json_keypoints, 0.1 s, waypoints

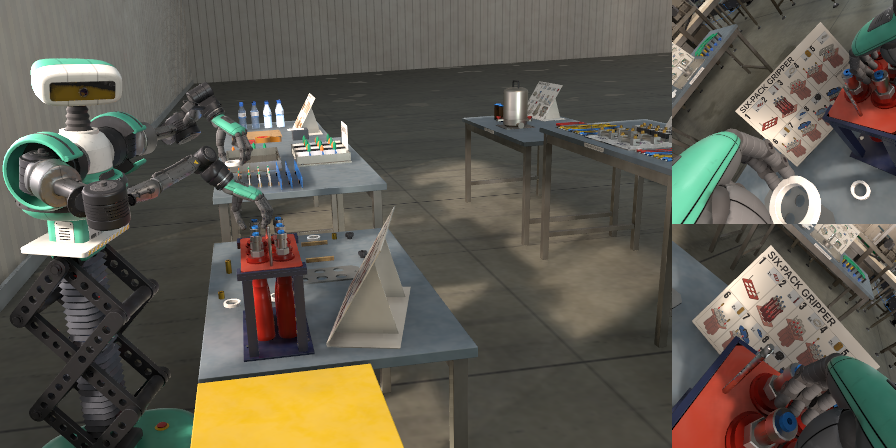R 508 -32 294, 6 0 -100, 96 27 6, 38, tips 15 20 124, 21 74 125, 4 74 125, -13 73 122, -28 76 109. L 399 200 428, -1 0 -100, -97 25 0, 44, tips 16 -17 124, 24 -77 126, 6 -76 125, -10 -43 56, -22 -42 51. Base. Camera 1000 -1754 799, -15 95 -28, 99 14 -5
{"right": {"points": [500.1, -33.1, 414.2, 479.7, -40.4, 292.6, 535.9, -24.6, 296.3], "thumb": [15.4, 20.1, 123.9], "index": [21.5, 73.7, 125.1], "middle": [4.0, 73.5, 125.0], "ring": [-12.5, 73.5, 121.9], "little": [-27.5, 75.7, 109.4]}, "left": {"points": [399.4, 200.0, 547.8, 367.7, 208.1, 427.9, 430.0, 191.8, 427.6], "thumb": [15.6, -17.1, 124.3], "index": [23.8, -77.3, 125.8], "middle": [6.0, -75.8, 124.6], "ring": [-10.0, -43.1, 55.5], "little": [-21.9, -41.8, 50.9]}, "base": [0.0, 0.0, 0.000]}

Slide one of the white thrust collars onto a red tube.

{"right": {"points": [498.1, -32.1, 514.9, 477.8, -39.4, 393.3, 533.7, -23.5, 397.0], "thumb": [15.2, 20.2, 123.7], "index": [21.4, 73.5, 125.1], "middle": [4.0, 73.3, 125.0], "ring": [-12.5, 73.4, 121.8], "little": [-27.5, 75.9, 109.4]}, "left": {"points": [399.3, 199.6, 547.7, 374.9, 205.8, 427.8, 422.6, 192.8, 427.7], "thumb": [15.7, -33.1, 121.3], "index": [22.6, -69.8, 124.3], "middle": [5.8, -67.7, 122.8], "ring": [-10.3, -42.6, 55.7], "little": [-21.2, -40.8, 51.6]}, "base": [0.0, 0.2, 0.000]}
